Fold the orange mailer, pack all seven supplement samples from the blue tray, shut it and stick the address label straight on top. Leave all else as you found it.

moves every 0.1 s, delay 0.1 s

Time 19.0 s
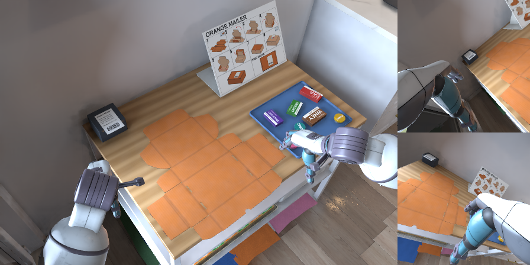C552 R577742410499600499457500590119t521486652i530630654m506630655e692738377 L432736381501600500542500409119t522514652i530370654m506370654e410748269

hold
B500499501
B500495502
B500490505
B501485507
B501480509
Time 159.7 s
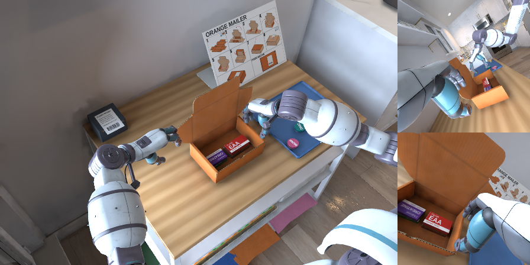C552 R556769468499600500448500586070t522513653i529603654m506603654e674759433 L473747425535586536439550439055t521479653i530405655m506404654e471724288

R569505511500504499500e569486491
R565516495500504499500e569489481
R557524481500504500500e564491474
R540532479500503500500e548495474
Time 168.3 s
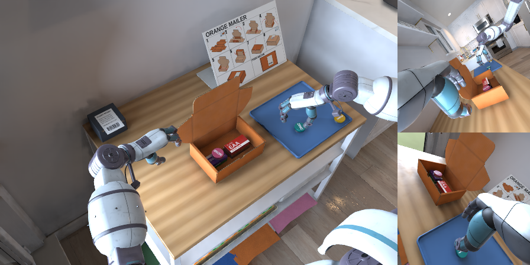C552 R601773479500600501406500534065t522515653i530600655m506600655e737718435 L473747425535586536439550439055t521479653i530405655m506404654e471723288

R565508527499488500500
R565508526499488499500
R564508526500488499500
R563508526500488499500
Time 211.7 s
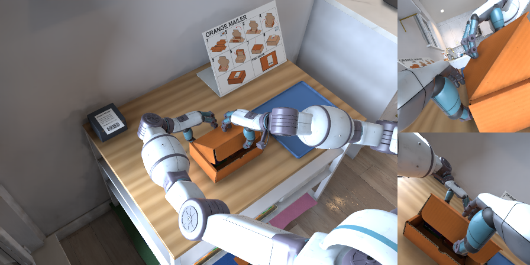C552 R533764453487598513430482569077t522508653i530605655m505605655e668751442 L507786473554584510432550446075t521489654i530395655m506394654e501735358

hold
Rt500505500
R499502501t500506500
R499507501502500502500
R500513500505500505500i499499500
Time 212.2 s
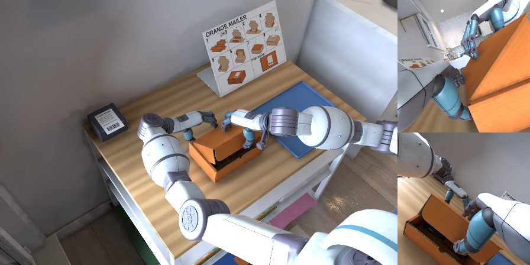C552 R533764453487598514430481569076t522510653i530606655m505605655e669752442 L507786473554584510432550446075t521489654i530395655m506394654e501735358

R502516497505500505500
R503514495504500503500t500505501
R505510493501500500500i500498500e508502497
R506508491498500498500m501499499
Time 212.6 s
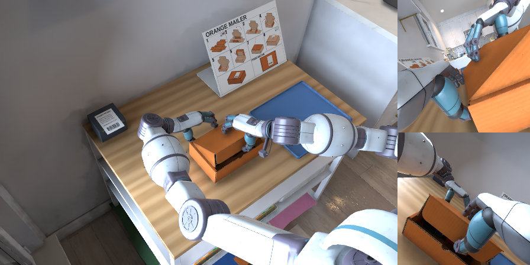C552 R533769452481596519432473568076t521510653i529607655m505607655e673754438 L507786473554584510432550446075t521489654i530395655m506394654e501735358

R506505491495500496500t500504500i500497500m501498499
R506504491493500494500t500506499i500495500m501496499
R504504494491500491500t500505499
R501506497490500489500t500504500i501495500m500495500
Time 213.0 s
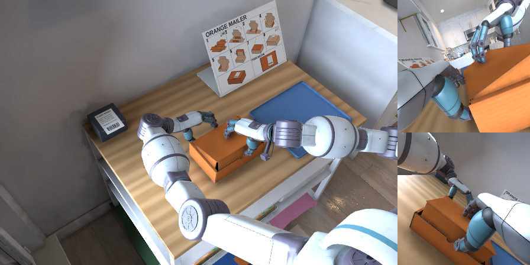C552 R536771448485598515431479569074t521514654i529607654m506608654e673754438 L507786473554584510432550446075t521489654i530395655m506394654e501735358

R499510500490500489500t500495500i501500500m500497500
R499512500492500491500i501500500
R500509500495500495500i500501500
Rm500500501
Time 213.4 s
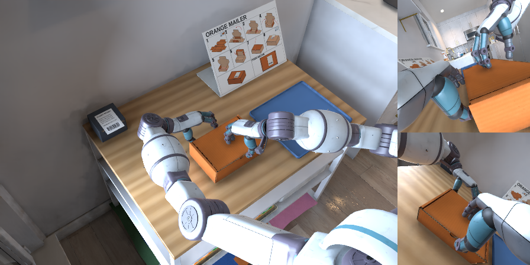C552 R537774447499600502429498571072t521513653i530605654m506605654e667753440 L507786473554584510432550446075t521489654i530395655m506394654e501735358

hold
hold
R500492500t500498500i500501500m500500501 L476499494502493501500i500501500m500502500
R500480501499498499500i500502500m500501501e494491510 L454499487503486503500t500496500i500505500m500505500
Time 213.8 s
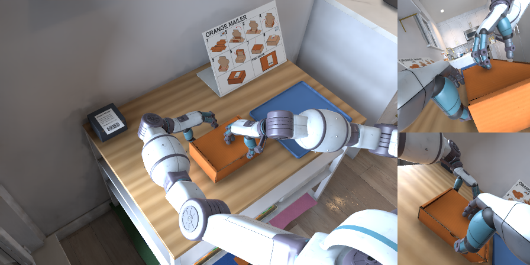C552 R537774447499600501429499571074t521511653i530606654m506606654e667753440 L507786473554584510432550446075t521489654i530395655m506394654e501735358

R502478508499493499500t500498500e503484515 L442499476504481504500t500493500i500508500m500508500
R505487514499486499500 L446498472504479504500t500490500i500510500m500510500
R508495519499483499500m500501499 L450498472505477504500t500489500i500511500m500511500
R510496521499482500500 L455495478506476503500t500490500i500511500m500511500e490519439
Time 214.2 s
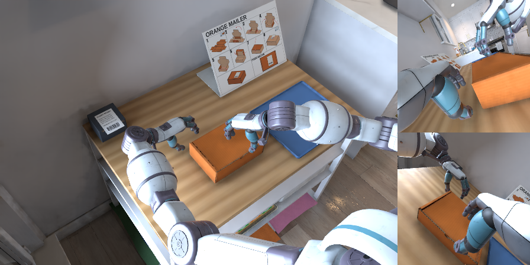C552 R538768450501600500420501560077t521509653i530607654m506606655e670746447 L483785465544586527446549432057t521482654i530404655m506404654e492742334

R509497522499481500500 L463490488510474502500t500491500i500511500m500511500e498521443
R508497522499481501500 L469484497514471501500t500491500i500506500m500505500e509525449
R508496521498481501500 L473481502516470501500t500496500i500504500m500504500e518528456
R509496521498481500500 L473480503517469502500t500496500i500501500e523528464
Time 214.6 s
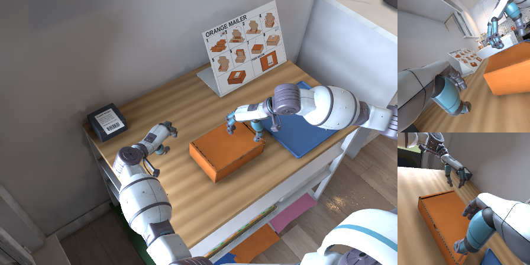C552 R542766458501600500408501540078t521509653i530607654m506607654e677741451 L469781462529582549469557424036t521471654i530416655m506415654e492749317

R509497521499481500500 L473483503517469502500t500496499i500504499m500502500e526528471
R508498521499481500500 L471486501516469503500t500498500i500500499e528526479
R509498521499482500500 L464495495513468503500i500499500
R508497521499482500500 L457502491511468504500
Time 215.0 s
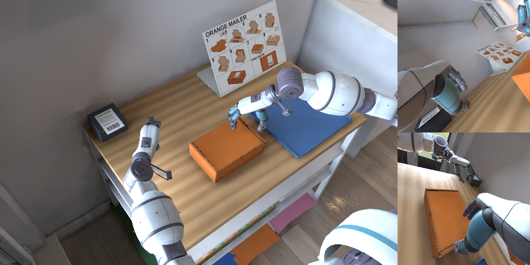C552 R545765466502600499401502513078t521509653i530607654m506607654e681733456 L456773464501569572500572431029t521467653i530419654m506417654e501758305

R508498519499484500500 L458505490509470504500m500499500e535524505
R506498517499485500500 L462505491508473504500e554532525
R506498516499485500500 L466507494507475503500e557529537
R507498519499484500500 L467510499506479502500e543518539
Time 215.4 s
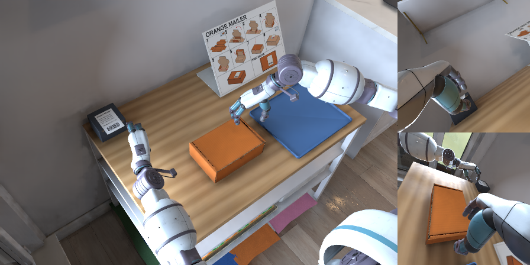C552 R548764473502600498401502489078t521509653i530607654m506607654e682728459 L438773461468559574522581446031t521467654i530416655m506417654e514768307

R508498520499483500500 L471510507504484502500e519504534
R507498520499482499500 L476511515e493492524
R506497517499484499500 L483507517e479486514
R503500509500491499500 L491506510500498501500
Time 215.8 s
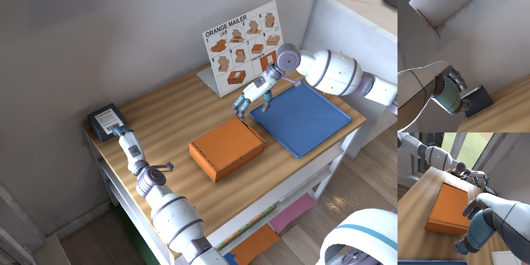C552 R552762481502600497407501465078t521509653i530607654m506607654e679725461 L425776463451553569531585457031t521467654i530416655m506416654e521769318

hold
R501499499500500500500 L501499500500500500500
hold
R500500500
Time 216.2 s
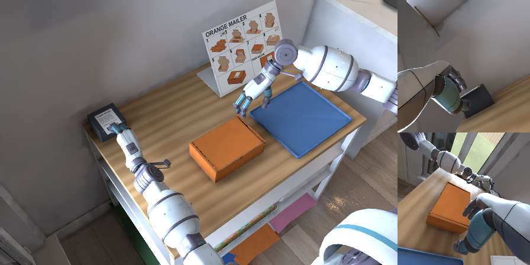C552 R553762484502600497410501457078t521509653i530607654m506607654e677724462 L423777465450553568531585457031t521467654i530416655m506416654e517767320

L500502501
hold
R500501500 L500501501
hold
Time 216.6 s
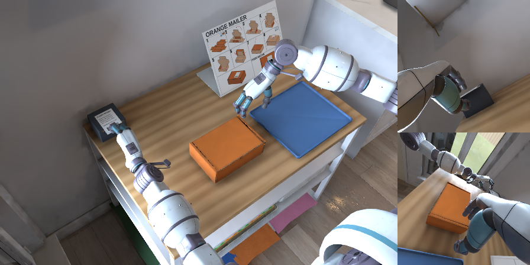C552 R553762484503600497410501457078t521509653i530607654m506607654e677724462 L423778465450553568531585457031t521467654i530416655m506416654e517767320

L500501500
hold
hold
L495499506t500498500i500501500m500501500
L491499512t500494500i500505500m500504500
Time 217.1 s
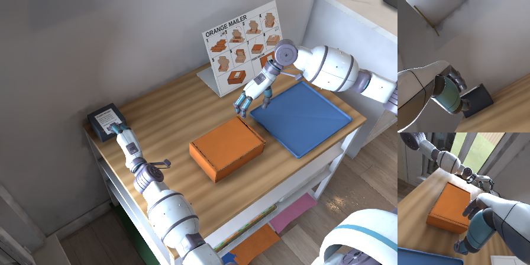C552 R553763484503600497410501457078t521509653i530607654m506607654e677724462 L423778466450553568531585457031t521467654i530416655m506416654e516767320

L489498514t500494500m500505500
L491501512t500494500i500505500m500505500
L492500512t500494500i500505500m500505500
L492499511t500495500i500505500m500505500
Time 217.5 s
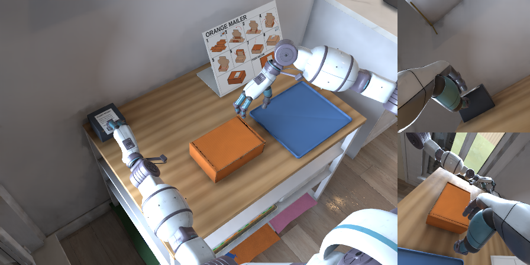C552 R552763484503600497410501457078t521509653i530607654m506607654e677724462 L419778471450553568531585457018t522461654i530422655m506422654e510762324

L494499507t500495500i500505500m500505500
L498500502500501500500t500494500i500506500m500505500
L500501500t500494500i500506500m500505500
Lt500494500i500506500m500505500
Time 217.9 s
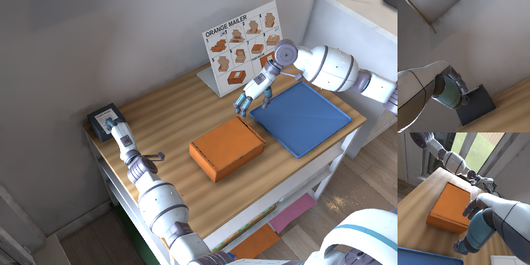C552 R553763484503600497410501457078t521509653i530607654m506607654e677724462 L417778474450553569531585457005t522454654i530429655m506428655e506758326

Li500501500m500505500
Lt500497498i500503498m500501499
Lt500492496i500507497m500502498
Lt501487495i500510496m500504497
